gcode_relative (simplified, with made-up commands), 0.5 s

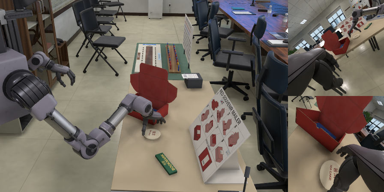R 592 -316 829, 0 0 -100, 98 19 0, 96, tips 15 -20 118, 27 114 120, 5 115 120, -17 115 117, -41 109 98. L 462 242 950, 17 -19 -97, -69 68 -26, 32, tips 15 -23 125, 23 -70 125, 5 -70 125, -13 -71 122, -33 -71 109. Base. Camera -313 -1092 1664, 65 59 -47, 68 -74 1

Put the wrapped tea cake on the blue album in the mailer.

T1 G91 G1 X0.1 Y-0.8 Z-36.1
T1 M100 (thumb) 0.6 -0.4 -0.3
T1 M100 (index) -0.2 -6.5 4.8
T1 M100 (middle) 0.0 -9.2 5.7
T1 M100 (ring) 1.2 -8.8 4.2
T1 M100 (little) 1.8 -9.0 5.6
T2 G91 G1 X0.0 Y0.0 Z0.0 A0.0 B0.0 C0.0 S32.2
